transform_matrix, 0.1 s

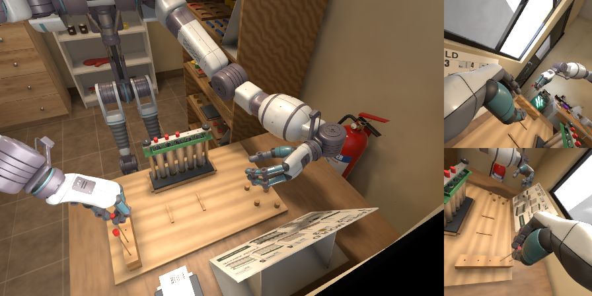R 749 -126 236, 0 0 -100, 38 92 1, 4, tips 22 44 153, 33 67 155, 10 70 155. L 771 276 274, -52 -78 -35, -80 59 -13, 42, tips 22 -27 153, 30 -89 155, 6 -89 154. Base. Camera 1145 -17 807, -63 32 -71, 41 91 4
right matrix: -0.924 0.384 0.004 0.749 0.384 0.924 0.004 -0.126 -0.003 0.005 -1.000 0.236; gripper: 0.004; thumb: 0.022 0.044 0.153; index: 0.033 0.067 0.155; middle: 0.010 0.070 0.155
left matrix: -0.306 -0.797 -0.521 0.771 -0.211 0.590 -0.779 0.276 0.928 -0.129 -0.348 0.274; gripper: 0.042; thumb: 0.022 -0.027 0.153; index: 0.030 -0.089 0.155; middle: 0.006 -0.089 0.154
base: 0.000 0.000 0.000

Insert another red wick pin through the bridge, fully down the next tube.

right matrix: -0.924 0.383 0.003 0.748 0.383 0.924 0.003 -0.127 -0.002 0.004 -1.000 0.264; gripper: 0.000; thumb: 0.022 0.049 0.152; index: 0.034 0.066 0.154; middle: 0.009 0.067 0.154
left matrix: -0.307 -0.797 -0.520 0.771 -0.211 0.590 -0.780 0.276 0.928 -0.130 -0.349 0.275; thumb: 0.022 -0.026 0.153; middle: 0.006 -0.090 0.155
